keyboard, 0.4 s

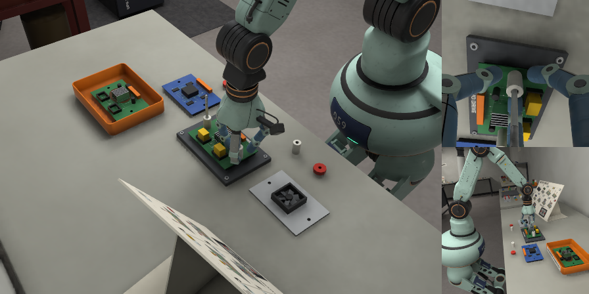R 35 686 687, -1 100 0, -96 -1 -28, 33, tips 0 -25 146, 21 12 146, -21 12 146. Base. Camera 732, 0 70 71, 100 0 0

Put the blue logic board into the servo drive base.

> r2 z11 thumb 0 0 1 index -1 0 1 middle 1 0 1
